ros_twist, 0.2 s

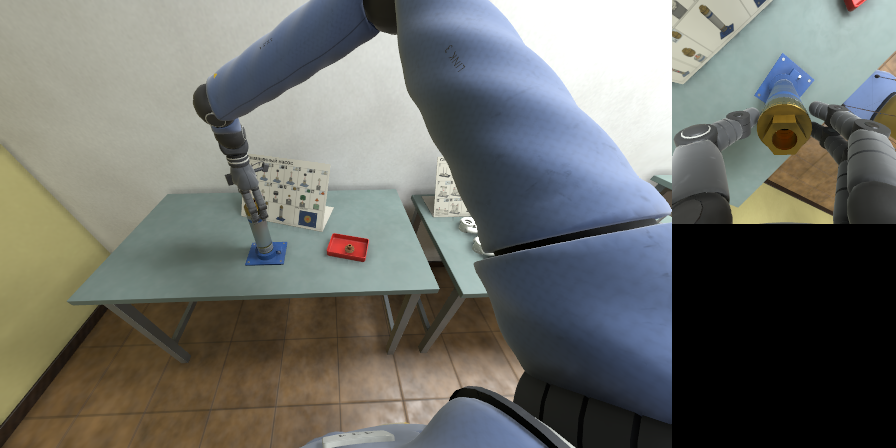R 808 77 226, -1 0 -100, -94 -34 1, 63, tips 0 -43 176, 15 42 178, -15 42 178. Base. Head -16 41. Camera 138 -26 706, 72 -21 -66, -28 -96 0

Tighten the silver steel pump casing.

twist: {linear: {x: 0.003, y: 0.002, z: -0.002}, angular: {x: -0.01, y: 0.01, z: 2.04}}
gripper: {position: 0.063}
thumb: {thumb_x: 0.000, thumb_y: 0.000, thumb_z: 0.000}
index: {index_x: 0.000, index_y: 0.000, index_z: 0.000}
middle: {middle_x: 0.000, middle_y: 0.000, middle_z: 0.000}
cmd_vel: {linear: {x: 0.000, y: 0.000}, angular: {z: 0.00}}
head: {pan: 0.00, tilt: 0.00}
